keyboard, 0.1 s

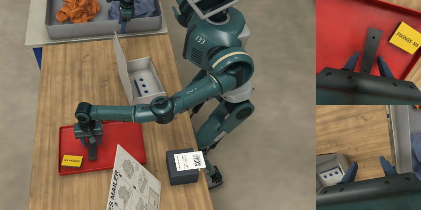R -180 1133 1462, -25 97 -5, -17 1 98, 65. L -277 1284 864, 1 100 -1, -99 1 -14, 55. Base. Camera 2112, 0 77 64, 100 0 0

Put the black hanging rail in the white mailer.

L> f2 x32
